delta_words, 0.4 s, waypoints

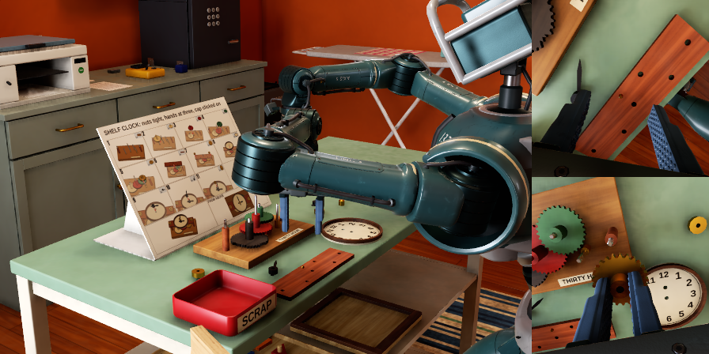R 64 462 1495, -1 100 0, 59 0 81, 17. L 70 514 1296, 1 100 -1, 97 -1 -22, 56. Base. Camera 604, 0 30 95, 100 0 0

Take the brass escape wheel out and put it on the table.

R right 103 down 47 away 79 tipaway 0 close 17 L left 42 up 42 away 82 ccw 26 tipleft 1 close 25 B500500500
